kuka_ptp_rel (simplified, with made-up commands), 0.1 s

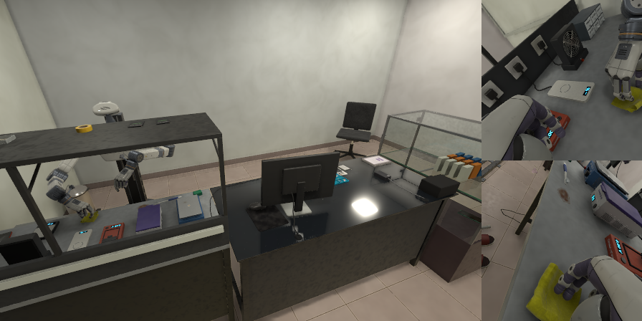R joints 59 27 -47 63 82 -75 -53, 658 -154 781, 0 0 -100, 28 96 0, 40, tips 15 19 125, 23 74 125, 6 74 125, -10 40 66, -21 39 59. L joints 77 35 -64 82 83 -61 4, 664 93 938, -1 -21 -98, -76 63 -13, 21, tips 15 -21 124, 15 -72 125, 6 -43 74, -10 -40 66, -21 -40 59. Torso joints 587. Base. Camera 2043 465 1710, -85 27 -45, 31 95 -3

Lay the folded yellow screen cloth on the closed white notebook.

R: PTP_REL {A1 -0.12, A2 -0.04, A3 -0.01, A4 -0.11, A5 -0.03, A6 0.13, A7 -0.14}
R: GRIP(40.4)
L: GRIP(21.4)
